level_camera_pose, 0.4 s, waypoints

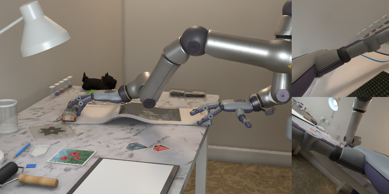R 252 567 1620, -47 88 2, -88 -47 7, 106, tips 134 1 35, 29 123 134, 6 158 122, -21 151 116. L -199 554 1737, -45 88 10, 88 46 -8, 106, tips 134 -2 35, 28 -108 138, 6 -146 129, -16 -103 134. Camera 1284, 0 26 96, 100 0 0
R563642655453588502412453507106t500500500i500500500m500500500r500500500 L450639684455588510588546492106t500500500i500500500m500500500r500500500

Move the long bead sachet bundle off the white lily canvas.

R564643655455589503411455506106i499492504 L450639684455589510589545492105t499501500m500503502
